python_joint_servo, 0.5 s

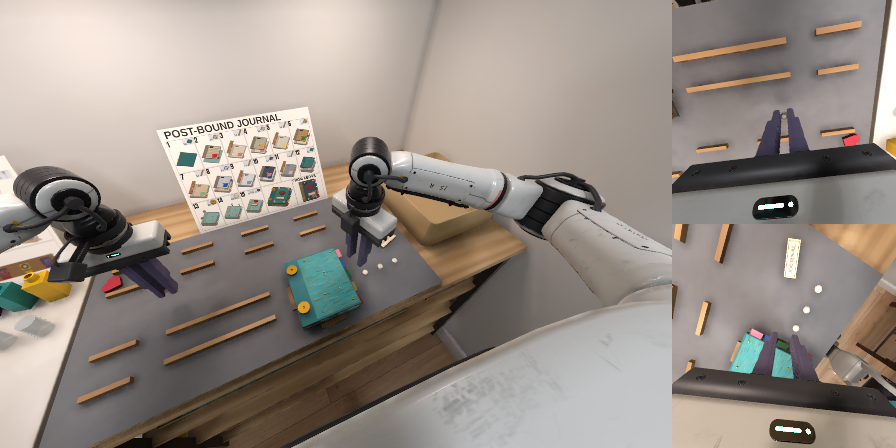R joints 64 43 -67 112 -106 100 131, 423 -186 77, 1 1 -100, -93 -37 -1, 25. L joints 79 45 -82 95 -98 91 -128, 488 234 79, -1 0 -100, -5 100 0, 13. Torso joints 357. Base. Camera 145 -28 526, 64 -24 -73, -35 -94 0
right.servo_j([1.120, 0.759, -1.168, 1.946, -1.853, 1.749, 2.280])
right.gripper.move(0.025)
left.servo_j([1.370, 0.787, -1.430, 1.654, -1.709, 1.589, -2.230])
left.gripper.move(0.013)
torso.move(0.357)
base.move(0.000, 0.000, 0.000)

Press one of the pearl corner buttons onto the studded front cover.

right.servo_j([1.080, 0.969, -1.140, 2.007, -1.808, 1.690, 1.956])
left.servo_j([1.382, 0.473, -1.444, 1.559, -1.735, 1.611, -2.014])
left.gripper.move(0.006)
